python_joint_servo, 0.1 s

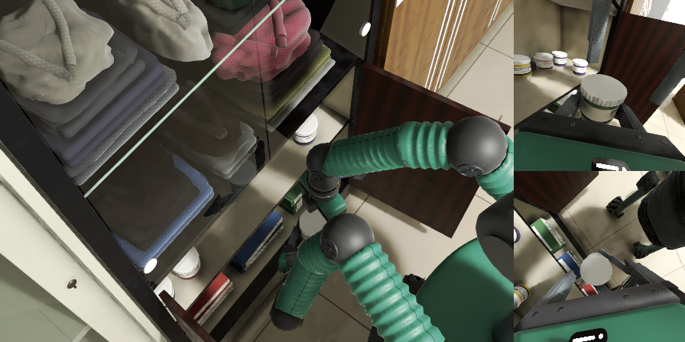R joints -29 34 -10 101 8 45 125, 477 -36 583, 0 0 -100, -94 35 0, 110. L joints -25 70 -25 113 -55 -92 -167, 492 -36 509, 34 -89 -31, -93 -36 1, 69. Torso joints 301. Base. Camera 156 454 1858, 36 -34 -87, -78 -62 -8
right.servo_j([-0.508, 0.595, -0.179, 1.769, 0.142, 0.789, 2.187])
right.gripper.move(0.110)
left.servo_j([-0.430, 1.225, -0.436, 1.976, -0.963, -1.607, -2.919])
left.gripper.move(0.069)
torso.move(0.301)
base.move(0.000, 0.000, 0.000)

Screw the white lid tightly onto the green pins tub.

right.servo_j([-0.495, 0.563, -0.184, 1.793, 0.138, 0.799, 2.171])
left.servo_j([-0.402, 1.276, -0.420, 1.909, -0.923, -1.586, -2.901])
left.gripper.move(0.059)
